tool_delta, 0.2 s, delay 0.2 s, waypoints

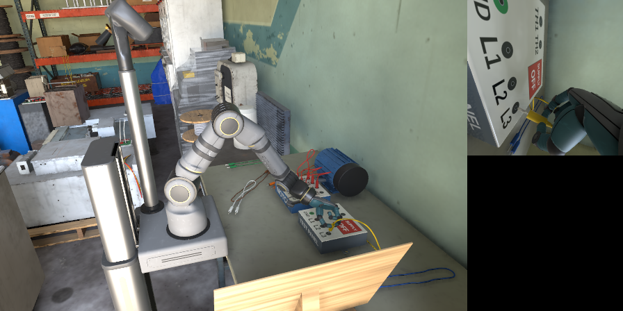R 292 669 875, 21 67 -72, 97 -5 24, 2, tips 15 28 90, 17 47 92, 5 39 52. Base. Camera 764, -2 41 91, 100 6 0

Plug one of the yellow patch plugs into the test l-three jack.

R503499502500500500498t503511495i501490494m500500500 B500501500
